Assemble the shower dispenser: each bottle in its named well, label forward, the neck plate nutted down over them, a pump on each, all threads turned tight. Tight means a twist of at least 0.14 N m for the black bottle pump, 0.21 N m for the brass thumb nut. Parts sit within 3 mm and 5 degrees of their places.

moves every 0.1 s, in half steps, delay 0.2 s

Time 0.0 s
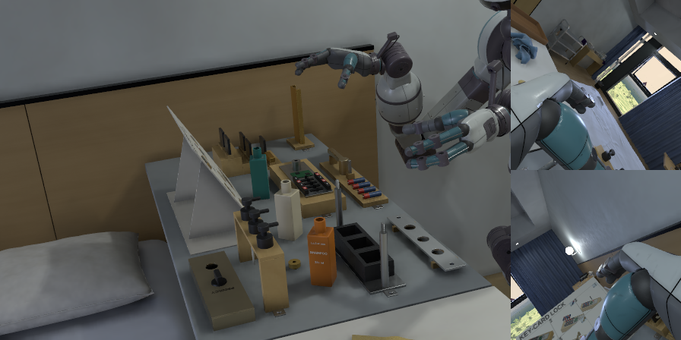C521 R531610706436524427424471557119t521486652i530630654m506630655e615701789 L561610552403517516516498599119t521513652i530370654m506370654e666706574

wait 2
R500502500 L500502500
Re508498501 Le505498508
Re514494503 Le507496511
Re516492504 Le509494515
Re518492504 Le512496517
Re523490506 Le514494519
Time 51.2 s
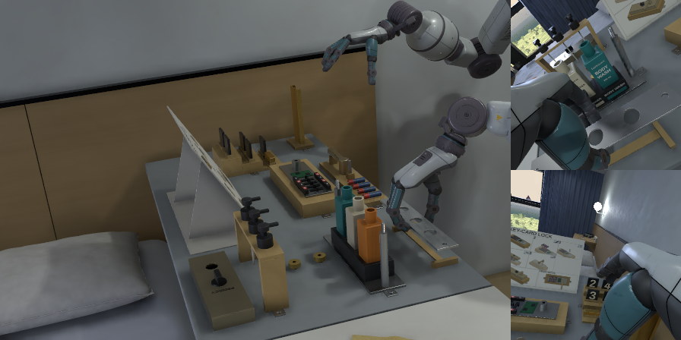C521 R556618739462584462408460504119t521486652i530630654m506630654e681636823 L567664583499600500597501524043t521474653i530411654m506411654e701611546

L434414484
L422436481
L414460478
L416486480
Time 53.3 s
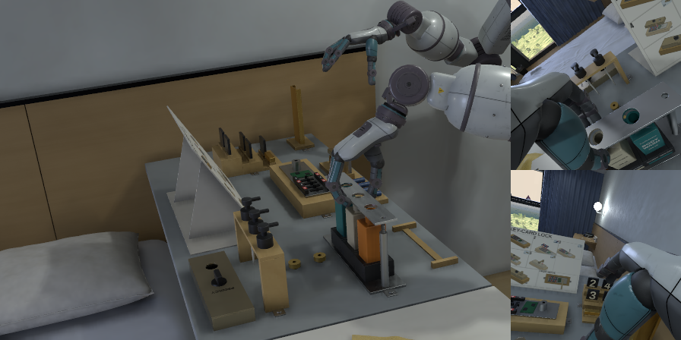C521 R555619739462584462408460504119t521486652i530630654m506630654e681636823 L535644574500600500597500525043t521474653i530411654m506411654e671609549

L500510500
L500510500t502483497i499511498
L500510500
L500510500
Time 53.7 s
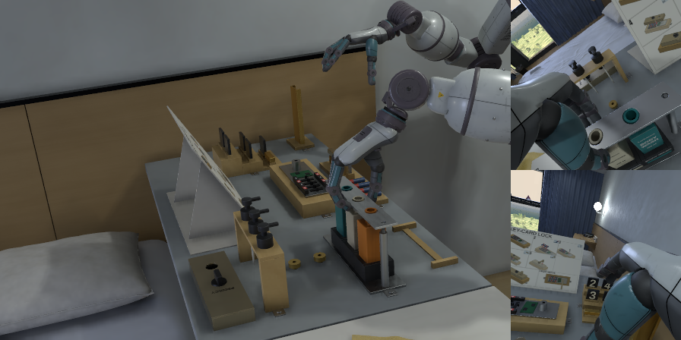C521 R555619739462584462408460504119t521486652i530630654m506630654e681636823 L535646574500600500597500525043t521474653i530411654m506411654e671610550

L500510500
L500510500
L502510500
L502510500
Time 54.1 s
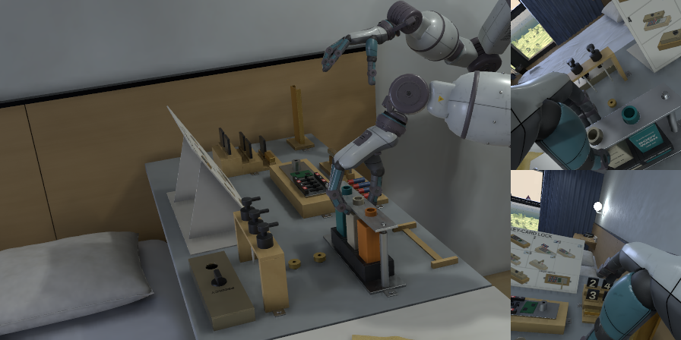C521 R555619739462584462408460504119t521486652i530630654m506630654e681636823 L535649574500600500597500525043t522474653i530411654m506411654e672611550

L500510500
L500508500
hold
hold
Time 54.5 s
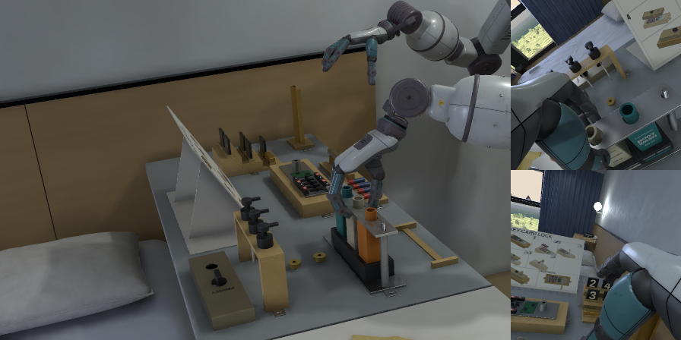C521 R555619739462584462408460504119t521486652i530630654m506630654e681636823 L535651574500600500597500525043t522474653i530411654m506411654e672611550

L500500500
hold
hold
hold
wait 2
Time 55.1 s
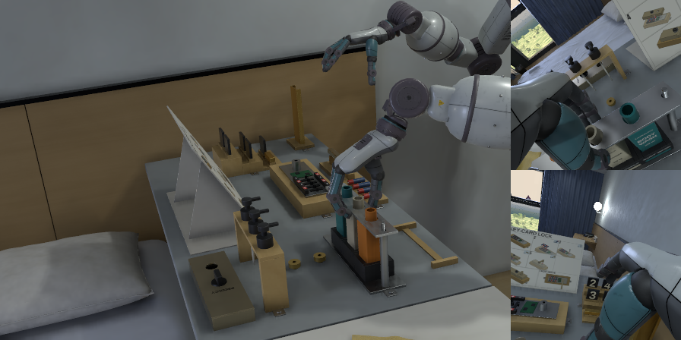C521 R556619739462584462408460504119t521486652i530630654m506630654e681636823 L535650574500600500597500525043t522474653i530411654m506411654e672611550

Lt501488498i500508499m500504499
L500502500500502500500t500496500i500502500m500501500
Lt500501500i500499500m500499500
hold
Li500499500m500499500
L500498500t500501500i500499500m500499500
L500490500t500503500i500497500m500497500
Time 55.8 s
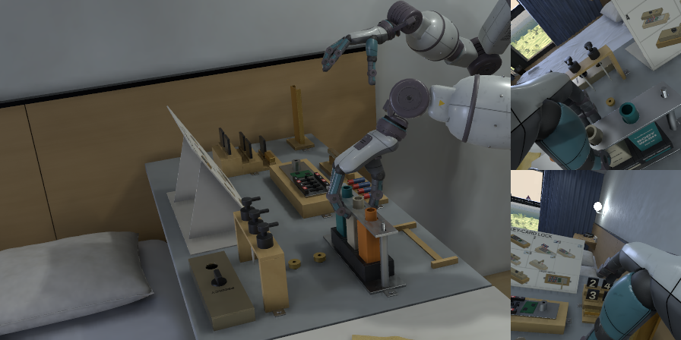C521 R556619739462584462408460504119t521486652i530630654m506630654e681636823 L535651574500600500597500524047t521476653i530409655m506409654e672611550

L500480500500498500500t500502500i500498500m500498500
L500470500t500504500i500496500m500496500
L500466500t500506500i500493500m500493500
L500466500t500509500i500490500m500490500
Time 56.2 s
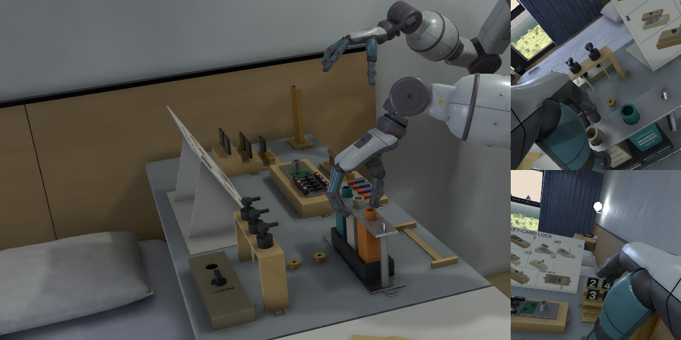C521 R555619739462584462408460504119t521486652i530630654m506630654e681636823 L535649574500600500597500524051t521478653i530407655m506407654e672611550

L500472500t500510500i500489500m500489500
Lt500511500i500489500m500489500
L500496500t500511500i500490500m500489500
Lt500511500i500490500m500490500
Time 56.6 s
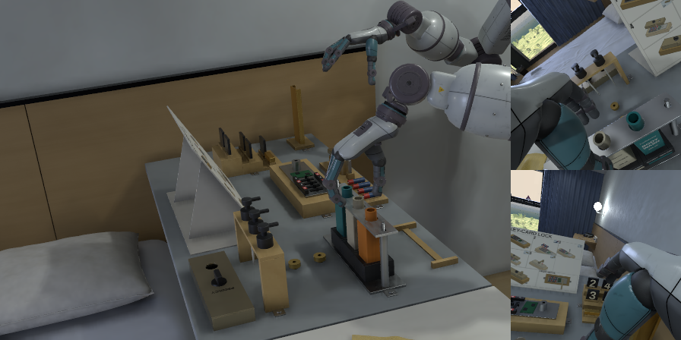C521 R556619739462584462408460504119t521486652i530630654m506630654e681636823 L536642574500600500597500525071t521487653i530396655m506396654e671609549

Lt500511500i500490500m500490500
Lt500511500i500489500m500490500
Lt500510499i500490499m500489500
Lt501508498i500493499m500491500
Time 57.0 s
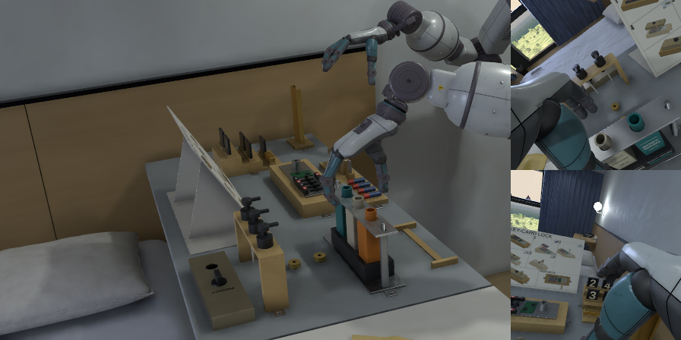C521 R555619739462584462408460504119t521486652i530630654m506630654e681636823 L536642574500600500597500525099t521501653i530382655m506383655e671608549

Li499497499m500496500
Lt500503499i497499499m500521498
Li495499499m501558479
Li494499499m502564455
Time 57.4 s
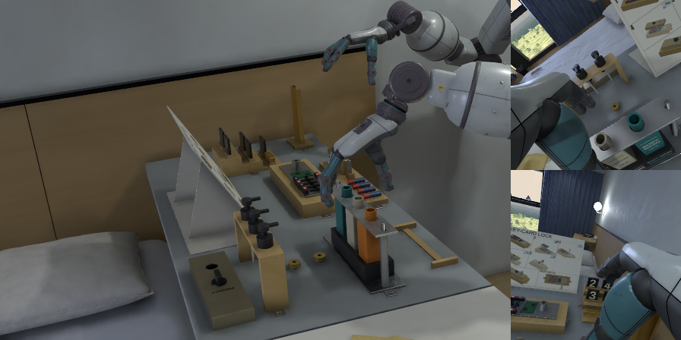C521 R555619739462584462408460504119t521486652i530630654m506630654e681636823 L536642574500600500597500525119t522512652i530371654m506371655e671608549

Li495499499m502545449
Li497500500m502517466
hold
Lm500501493
